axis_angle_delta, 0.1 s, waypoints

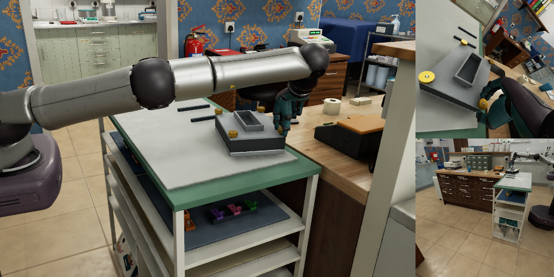R 730 -63 942, 0 1 -100, 31 95 1, 31, tips 15 23 124, 24 69 125, 6 70 125, -10 40 66, -21 39 59. Base. Camera 218 -825 1294, 33 86 -40, 93 -35 2

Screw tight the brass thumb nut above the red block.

position: 0.0 0.0 -0.1; rotation: -0.19 0.70 -0.68 0.5; gripper: 3.0; thumb: 0.0 0.1 0.0; index: -0.1 -0.2 0.0; middle: 0.0 -0.3 0.0; ring: 0.0 0.1 0.0; little: 0.0 0.0 0.0
base: 0.0 0.0 0.0
